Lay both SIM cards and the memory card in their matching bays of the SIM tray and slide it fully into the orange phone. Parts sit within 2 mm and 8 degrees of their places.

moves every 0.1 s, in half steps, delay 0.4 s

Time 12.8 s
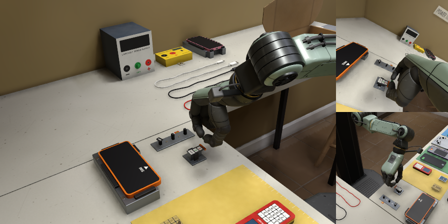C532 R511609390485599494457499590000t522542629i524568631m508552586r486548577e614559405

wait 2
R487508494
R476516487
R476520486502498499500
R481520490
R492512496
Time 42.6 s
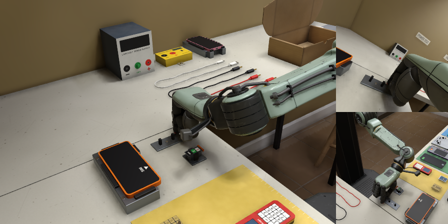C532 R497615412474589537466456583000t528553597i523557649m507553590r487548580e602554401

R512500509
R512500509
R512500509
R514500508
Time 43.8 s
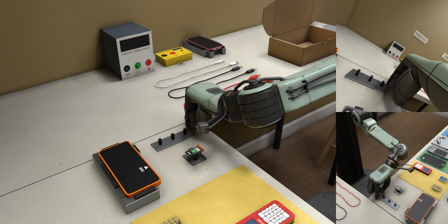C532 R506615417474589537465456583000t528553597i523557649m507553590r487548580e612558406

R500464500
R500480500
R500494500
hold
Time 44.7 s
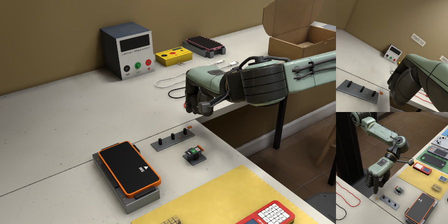C532 R506604417474589537465456583000t528553597i523557649m507553590r487548580e614559407

R500488500
hold
hold
hold
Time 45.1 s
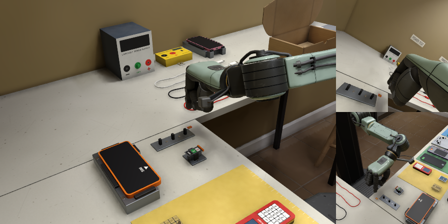C532 R506601417474589537465456583000t528553597i523557649m507553590r487548580e614559407

Rt500501507i499508502
Rt497493531i496532505
Rt494465550i496548504
Rt493438541i498557498
hold
Rt498469501
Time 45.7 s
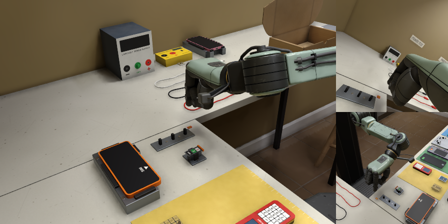C532 R506599417474589537465456583000t528553597i523558649m507553590r487548580e614559407

Rt500489497i500509497
Rt500495499
hold
hold
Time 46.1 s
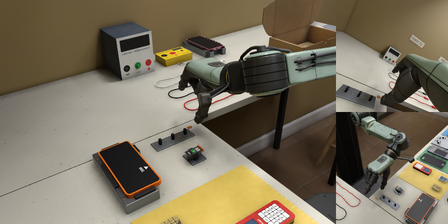C532 R506599417474589537465456583056t521507650i520611652m508553590r487548580e614559407

R501500502496500501500t499503501i499500500
R501500502494500500500t500505501
R501498502494500500500t500504501i500499500
R501498502494500500500t500503500i500499500
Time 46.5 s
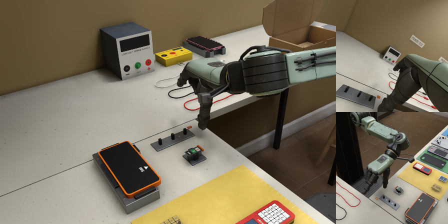C532 R506599417474589537465456583081t520488648i520621650m508553590r487548580e614559407

R501500502494498500500t500502500
R501500502494498500500t500503500i500499500m500500498r500500499
R501500502493500498500i500498500m501500500r500500499
R501500502491500499500t500504500i500495500r500500501
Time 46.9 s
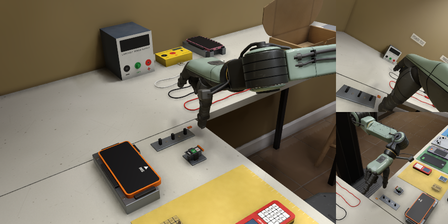C532 R506599417474590533466459584076t520492649i519621650m508553590r487548580e615559407

R501498502492500501500t500505500i500495500m500500501r500500501
R503500501494500500500t500505500i500495500
R501500502494498500500t500501500i500498500
R501500502494498500500t500502500i500498500m500500499r500500498
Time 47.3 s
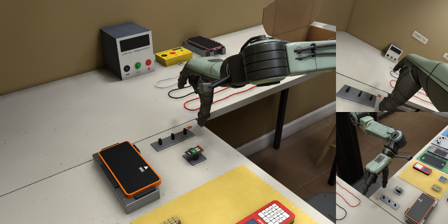C532 R506599418474592528465463586072t520495649i520618650m508553589r487548579e616559408

R501498502494500500500m500499500r500500499
R501500502494500500500t500505500i500495500
R501500502494498500500t500505500i500495500r500500501
R501500502494498500500t500505500i500495500
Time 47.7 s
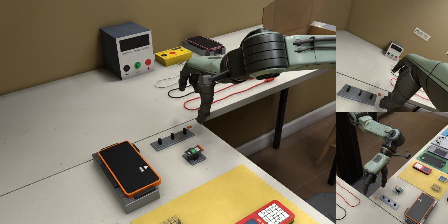C532 R506599418473593524465468588064t520500649i520613650m508553590r487548580e617560409

R501500504494500500500t500505500i500495500m500501500
R501500504494500500500t500505500i500495500
R501500502494500500500t500504499i500495497
R501500502494500500500t500505496i500495494
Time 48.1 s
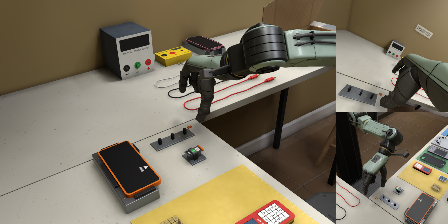C532 R506599418473595518464473589057t520504649i520608650m508552590r487548579e618560410

R501500502492498501500t500505493i500496493
R501498502492498501500t500503499i500500501m500500499r500500499
R501498502494500500500t500500502i500500502m500500498
R503500501493500498500t500501497i500497494m500499500r500500501
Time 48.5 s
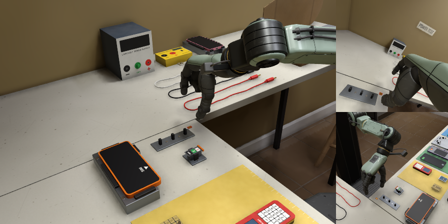C532 R507599418473595513464477590048t520510648i520601649m508553590r487548580e619560411

R501500502493500498500t500505489m500500501r500500501
R501500502494500500500t500505489i500497492m500500501
R501500502494498500500t501504491i502496492
R501500502494498500500t502504492i502496492
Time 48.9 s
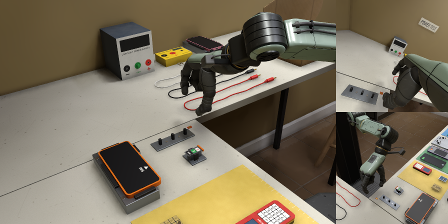C532 R507599418472596508463482591043t520514646i520599647m508553589r487548579e620560412

R501500502494500500500t501505495i501496495
R503500501494500500500i501496498
R501500502494498500500t500503499i500496500
R501500502494498500500t501503499i501495500
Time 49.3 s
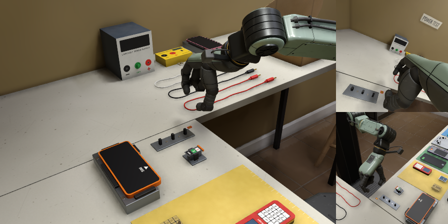C532 R507599418473596502462487592034t521520634i521592636m508553590r487548580e621561413

R501500502494500500500t501502500i501495500
R501500502492500501500t500503500i500495500
R501500502492500501500t500504500i500495500
R501502502494500500500t500505500i500495500
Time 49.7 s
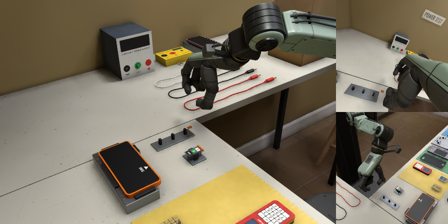C532 R507599419472596498462491592027t522524629i522588630m508553590r487548580e621561413

R501504502494498500500i501495500
R501508502494498500500t500504500i501495500
R501514502496500500500
R501524502t500503500i500497500
